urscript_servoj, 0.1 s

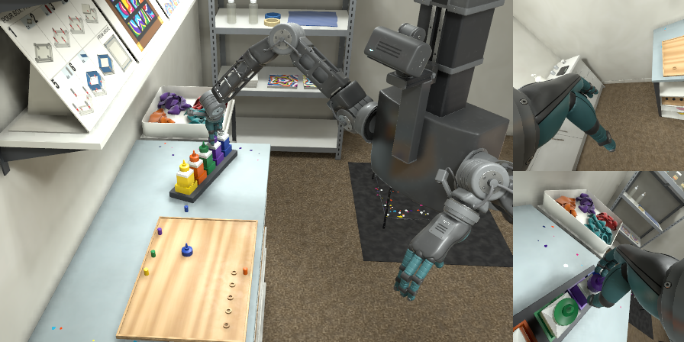R joints -20 134 -44 93 107 -50 119, 270 -767 131, 0 1 -100, -56 -83 -1, 50, tips 15 14 124, 24 79 125, 6 79 125, -10 42 60. L joints 83 79 -48 123 82 -93 41, 452 339 378, 1 0 -100, -100 0 -1, 96, tips 15 12 123, 21 -106 124, 4 -106 125, -13 -107 122. Torso joints 505. Base. Camera 1149 761 1103, -49 -69 -54, -81 58 0
servoj([-0.3469, 2.3441, -0.7630, 1.6258, 1.8641, -0.8679, 2.0787]) # right
rq_move(122) # right
set_thumb([0.015, 0.014, 0.124]) # right
set_index([0.024, 0.079, 0.125]) # right
set_middle([0.006, 0.079, 0.125]) # right
set_ring([-0.010, 0.042, 0.060]) # right
servoj([1.4474, 1.3723, -0.8324, 2.1471, 1.4392, -1.6232, 0.7188]) # left
rq_move(0) # left
set_thumb([0.015, 0.012, 0.123]) # left
set_index([0.021, -0.106, 0.124]) # left
set_middle([0.004, -0.106, 0.125]) # left
set_ring([-0.013, -0.107, 0.122]) # left
set_torso([0.505])
set_base([0.000, 0.000, 0.0000])

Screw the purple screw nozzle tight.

servoj([-0.1755, 2.3545, -0.9082, 1.7661, 1.5550, -0.6003, 1.9265]) # right
rq_move(119) # right
set_thumb([0.015, 0.013, 0.124]) # right
set_index([0.024, 0.080, 0.125]) # right
set_middle([0.006, 0.080, 0.125]) # right
set_ring([-0.010, 0.041, 0.065]) # right
set_base([0.000, 0.000, -0.0001])
